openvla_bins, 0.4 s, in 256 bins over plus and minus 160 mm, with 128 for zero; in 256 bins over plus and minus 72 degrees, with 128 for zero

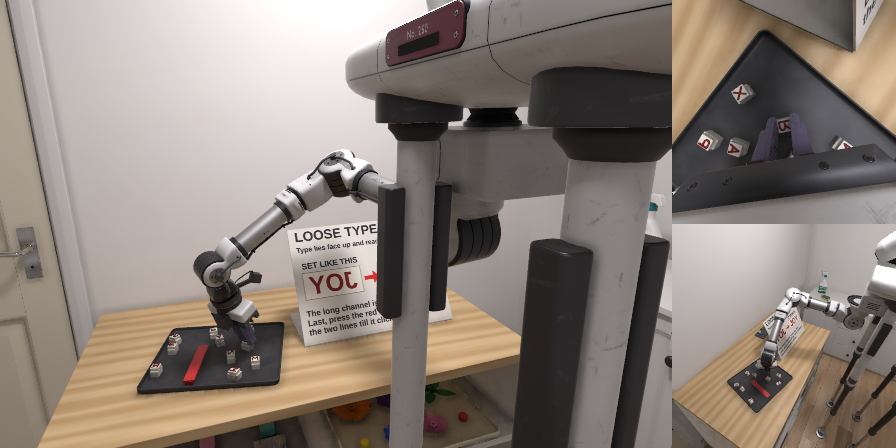R -219 279 1043, 23 81 54, 84 12 -53, 18. Base. Camera 1358, -3 -97 -25

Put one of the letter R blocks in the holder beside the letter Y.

128 116 126 128 128 128 0 128 128 128
